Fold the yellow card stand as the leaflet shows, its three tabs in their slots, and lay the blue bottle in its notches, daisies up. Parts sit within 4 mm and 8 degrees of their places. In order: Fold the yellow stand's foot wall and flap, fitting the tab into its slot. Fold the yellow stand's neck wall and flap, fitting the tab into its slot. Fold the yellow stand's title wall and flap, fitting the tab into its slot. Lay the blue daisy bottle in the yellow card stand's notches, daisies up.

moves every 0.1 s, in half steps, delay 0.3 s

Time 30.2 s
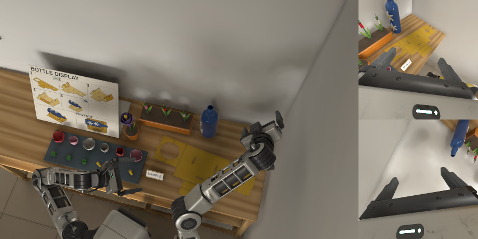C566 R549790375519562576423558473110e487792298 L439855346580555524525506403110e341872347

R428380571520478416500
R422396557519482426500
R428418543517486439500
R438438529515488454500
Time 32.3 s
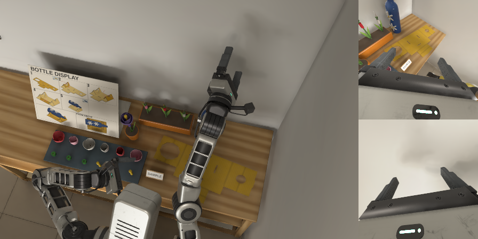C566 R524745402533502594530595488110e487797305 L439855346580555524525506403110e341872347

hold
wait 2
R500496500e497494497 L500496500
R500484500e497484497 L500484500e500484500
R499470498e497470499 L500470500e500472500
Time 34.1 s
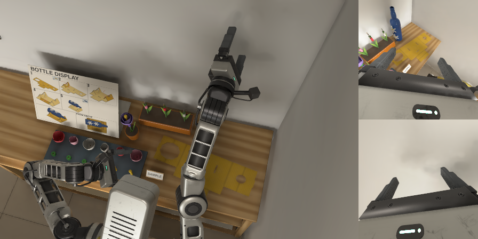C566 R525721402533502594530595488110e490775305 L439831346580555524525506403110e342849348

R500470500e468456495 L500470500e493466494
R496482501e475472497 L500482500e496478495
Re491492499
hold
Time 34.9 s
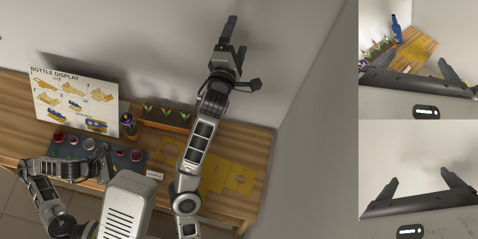C566 R524711402533502594530595488110e486762305 L439821346580555524525506403110e341837347

R556510500500526494500 L500500500
R581514499502542489500
R598516493504552483496
R594510488508554476500
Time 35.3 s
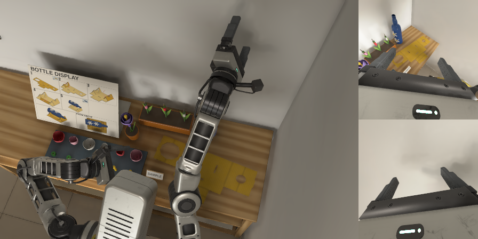C566 R528712402539501592531594486110e486763305 L439821346580555524525506403110e342837347

R582502484508552469494
R563498485508548465500
R546496487507542463500
R530496489505536462500
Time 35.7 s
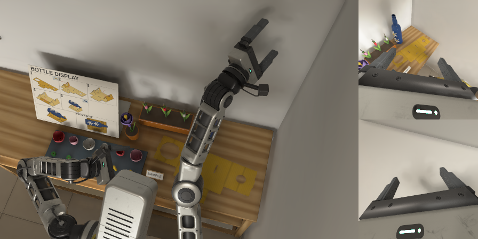C566 R548714400569490572537590477104e488769312 L439821346580555524525506403110e341837347

R518496491505530462496
R506498498503526463500
R501502502501522463497
R496510506500518461500
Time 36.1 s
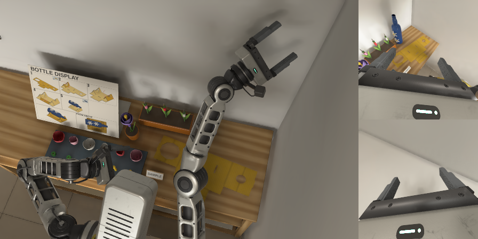C566 R557713397581466548553578467100e490778320 L439821346580555524525506403110e341837347

R492516507499516464497
R491524510497512465500
R491532510497508465496
R490546512496502467500 L500500500
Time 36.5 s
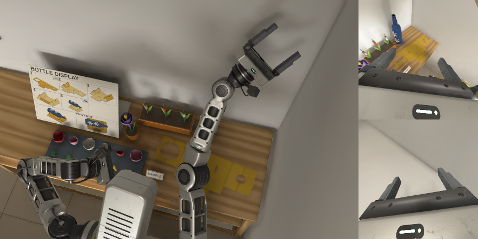C566 R556715398574443536567561458094e492790327 L439821346580555524525506403110e341837347

R489558515494496468497
R489572515489488470500
R485586516485482472497
R479596517480478476500
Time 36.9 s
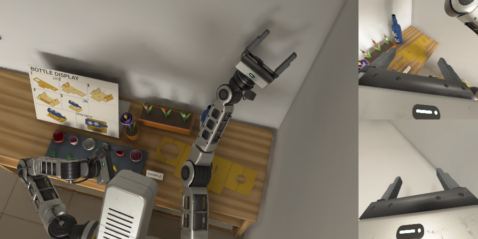C566 R554723401559427535578542454087e494806332 L439821346580555524525506403110e341837347

R472606517474476478500
R464614514471474479500
R457620512467472481496
R454622509465472486500
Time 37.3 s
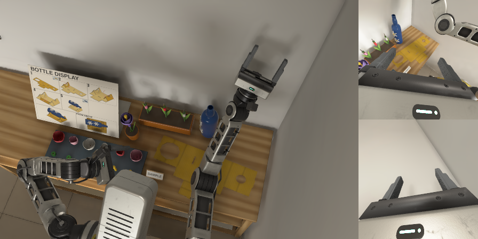C566 R550742404538424552590520462084e501832333 L439821346580555524525506403110e341837347

R453620505462474489500
R456614502462478491500
R459608499464480490497e515556456
R466590496469484492500e508542465
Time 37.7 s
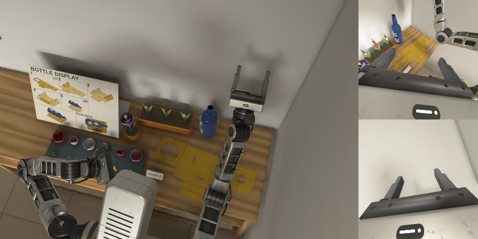C566 R540768407516437576598500479080e512855323 L439821346580555524525506403110e341837347

R474566495477490496500e505528473
R486534497487496499500
R496510500496498500500
hold
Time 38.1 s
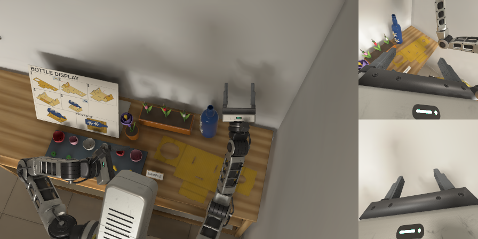C566 R532790406502457590599491493077e515868313 L439821346580555524525506403110e342837347

hold
hold
hold
R496524491494500500500 L506516511498496501500
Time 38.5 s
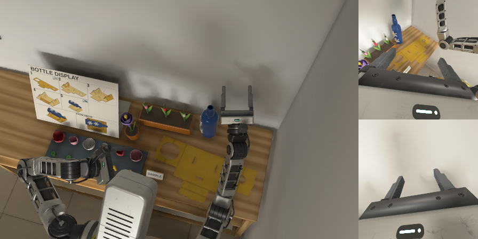C566 R531793406501460592599490495077e516870311 L439821346580555524525506403110e341837347

R490554480487498499497 L510536522495492504497
R484582470471496498500 L517556532492484507500
R481600462460494496500 L519568540489476511500
R479614457452494497500 L521576543485472512500
R476622454447492497496e511530451 L522582545484470515495
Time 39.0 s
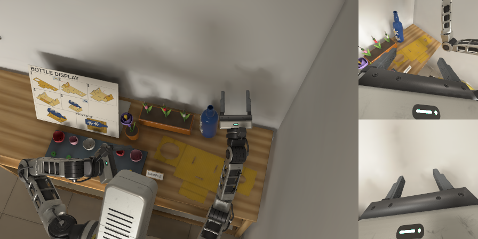C566 R529800403500467594599490497074e515873308 L440826349578557526529504404107e342839346

R475624452445492495500e513524455 L522584545482470515500
R475624452445492495500 L519584544484468515500
R475624452445492497500 L518584542484468515500
R476624449445492497497 L519584540483470513496
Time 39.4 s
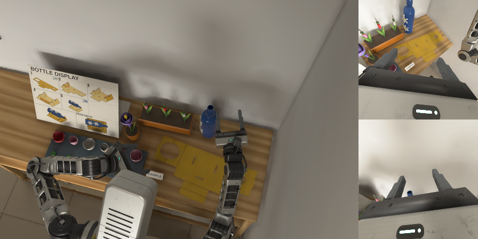C566 R524825393495503600599487506070e517880298 L445843358566567534548497412102e348844349

R476624449447492495500 L519586538483470513500
R476624447447492495500e508510471 L516586537484468515497
R477622447445494495500e502508478 L515586535484468515500
R477620447445494495500 L515586535484470515500
